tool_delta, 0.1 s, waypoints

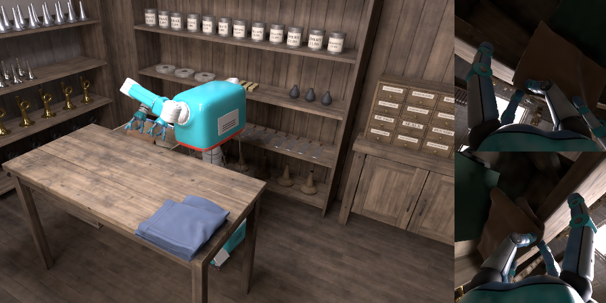R -413 961 1810, -37 68 -64, -48 -73 -50, 1, tips 0 6 119, 76 0 122, 0 20 122, -77 0 122. L -561 958 1887, -37 67 -64, 48 73 49, 2, tips 0 -3 120, 75 0 122, 0 -18 121, -75 0 122. Base. Camera 1774, 2 50 86, 100 -3 0

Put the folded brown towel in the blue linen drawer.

R502495510502499499499t500517484i500500500m500468478r501500501 L498505510498500499498t500482484i500500500m500530479r500500500 B500500500
